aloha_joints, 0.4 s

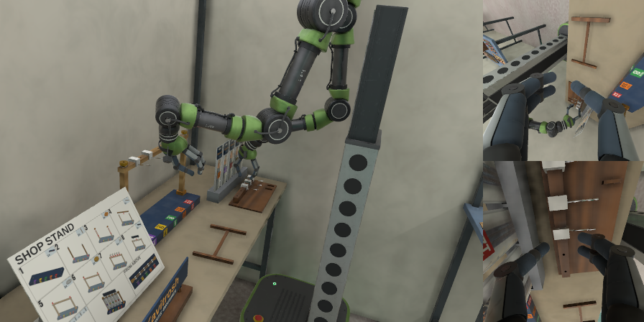R joints -18 -15 86 -16 -35 -156, 377 -140 98, -4 -1 -100, -100 -7 4, 43, tips 0 -30 145, 12 30 146, -12 29 147. L joints 38 11 92 22 -107 159, 382 406 314, -52 -39 -76, 84 -5 -54, 22, tips 0 20 145, 12 -19 147, -12 -19 146. Torso joints 823. Base. Camera -125 1424 794, 30 -88 -36, -93 -36 10
[0.658, 0.189, 1.606, 0.376, -1.867, 2.783, 0.17, 0.000, 0.020, 0.145, 0.012, -0.019, 0.147, -0.012, -0.019, 0.146, -0.317, -0.268, 1.502, -0.272, -0.613, -2.720, 0.34, 0.000, -0.030, 0.145, 0.012, 0.030, 0.146, -0.012, 0.029, 0.147, 0.823, 0.000, 0.000, 0.000]

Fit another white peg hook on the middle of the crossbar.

[0.776, 0.125, 1.430, 0.343, -1.837, 2.676, 0.17, 0.000, 0.020, 0.145, 0.012, -0.019, 0.147, -0.012, -0.019, 0.146, -0.309, -0.249, 1.423, -0.288, -0.541, -2.700, 0.34, 0.000, -0.030, 0.145, 0.012, 0.030, 0.146, -0.012, 0.029, 0.147, 0.823, 0.000, 0.000, 0.000]
